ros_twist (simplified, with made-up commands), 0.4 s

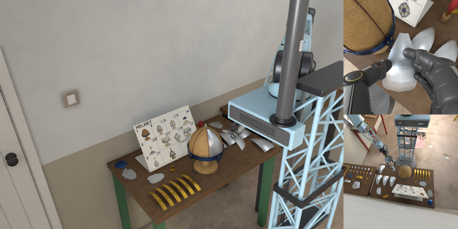R 483 -152 191, 46 37 -81, 55 -83 -7, 45, tips 0 -31 175, 30 13 174, 0 37 179, -30 44 178. Base. Camera -583 1009 1200, 73 -48 -49, -58 -81 -6

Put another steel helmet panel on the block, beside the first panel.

twist: {linear: {x: -0.001, y: 0.094, z: 0.084}, angular: {x: 0.31, y: -0.45, z: 0.39}}
gripper: {position: 0.030}
thumb: {thumb_x: 0.000, thumb_y: 0.000, thumb_z: 0.000}
index: {index_x: 0.000, index_y: 0.000, index_z: 0.000}
middle: {middle_x: 0.000, middle_y: 0.000, middle_z: 0.000}
ring: {ring_x: 0.000, ring_y: 0.000, ring_z: 0.000}
cmd_vel: {linear: {x: 0.000, y: 0.000}, angular: {z: 0.000}}
